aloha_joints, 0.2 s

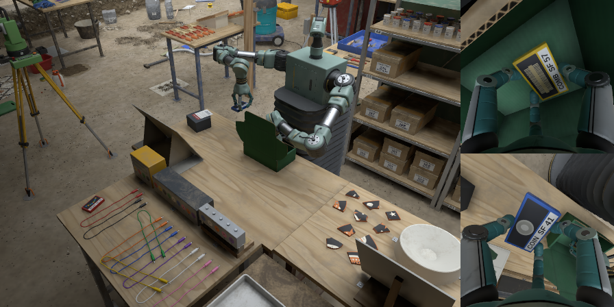R joints 95 58 -86 139 136 -115 23, 332 -243 989, 0 0 -100, -11 99 0, 56, tips 0 -49 147, 24 17 144, -24 17 144. L joints 63 21 -89 119 103 -117 52, 351 39 801, 0 0 -100, -10 99 0, 58, tips 0 45 147, 25 -21 145, -25 -21 145. Torso joints 362. Base. Camera 1501 1176 2030, -48 -64 -60, -78 62 -4
[1.104, 0.364, -1.548, 2.083, 1.796, -2.034, 0.906, 0.41, 0.000, 0.045, 0.147, 0.025, -0.021, 0.145, -0.025, -0.021, 0.145, 1.653, 1.013, -1.496, 2.428, 2.371, -2.001, 0.407, 0.39, 0.000, -0.049, 0.147, 0.024, 0.017, 0.144, -0.024, 0.017, 0.144, 0.362, 0.000, 0.000, 0.000]

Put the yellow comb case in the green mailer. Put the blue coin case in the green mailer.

[1.103, 0.365, -1.548, 2.083, 1.794, -2.034, 0.905, 0.41, 0.000, 0.047, 0.147, 0.026, -0.022, 0.145, -0.026, -0.022, 0.145, 1.653, 1.013, -1.496, 2.428, 2.371, -2.002, 0.407, 0.29, 0.000, -0.026, 0.142, 0.019, 0.003, 0.140, -0.020, 0.002, 0.140, 0.362, 0.000, 0.000, 0.000]
